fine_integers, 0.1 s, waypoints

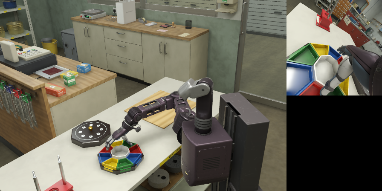R 367 -361 78, 4 5 -100, 99 12 5, 81, tips 12 -26 95, 17 104 95, 3 103 97, -11 104 93, -24 99 77. Base. Camera 405 878 1013, -13 -88 -46, -98 17 -5
36666,-36142,7836,-20778,-23489,-1072,8060,1194,-2580,9462,1726,10385,9530,294,10315,9701,-1100,10403,9314,-2386,9910,7681,0,0,0

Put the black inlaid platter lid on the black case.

36578,-36085,9347,-20764,-23551,-853,8060,1255,-2543,9388,1720,10395,9432,300,10506,9613,-1094,10492,9243,-2387,10122,7520,-19,-7,-2
